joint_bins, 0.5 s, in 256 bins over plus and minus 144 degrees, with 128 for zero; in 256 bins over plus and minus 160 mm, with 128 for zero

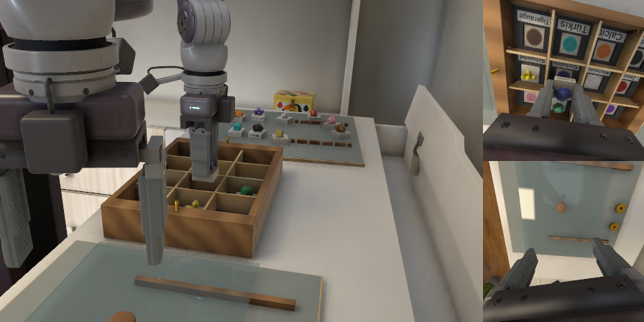R joints 46 46 16 96 0 21 28, 341 -480 172, 0 0 -100, 96 27 0, 94. L joints -47 39 59 60 0 21 47, 319 -94 86, 0 0 -100, 0 100 0, 35. Torso joints 821. Base. Camera 519 -747 361, -19 91 -37, 98 22 2

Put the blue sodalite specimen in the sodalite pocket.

128 128 128 128 128 128 128 255 128 132 128 125 127 126 129 1 128 128 128 128
